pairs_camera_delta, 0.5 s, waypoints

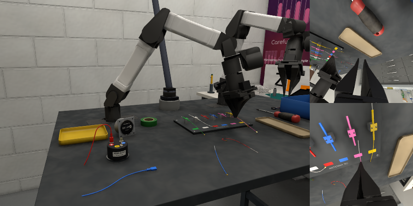R 290 42 763, 26 97 4, 91 -26 31, 0. L 493 -36 785, -32 92 -20, 76 13 -63, 13. Camera 252, 0 -98 -22

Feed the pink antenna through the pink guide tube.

R: position x=+5 y=+0 z=-12 rotation rx=-0.2 ry=+0.4 rz=-0.3 | L: position x=+0 y=+0 z=+0 rotation rx=+0.1 ry=-0.1 rz=+0.0
